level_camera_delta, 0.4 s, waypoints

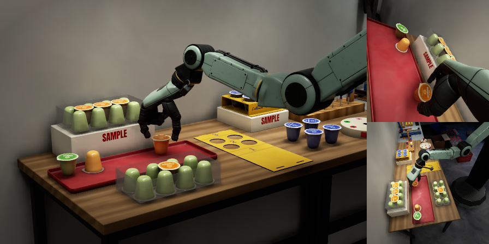R -68 521 1665, 5 99 14, -94 0 33, 41, tips 19 14 149, 20 98 150, 8 52 90, -13 49 80. Camera 588, 0 28 96, 100 1 0

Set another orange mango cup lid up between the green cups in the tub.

R501519503500500500490t500507500i500492500m500500499r500500500
